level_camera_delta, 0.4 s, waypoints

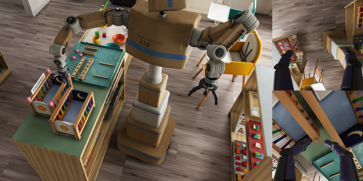R -442 1226 1095, -1 100 0, -63 0 78, 34, tips 0 -26 146, 0 25 147. L 400 983 797, 0 100 0, -92 0 39, 126, tips 0 75 146, 0 -74 147. Base. Camera 1439, 3 76 65, 100 -4 0

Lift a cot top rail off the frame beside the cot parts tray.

R500500498500500500501t500500500i500501500 L500501498500500500500 B575534432
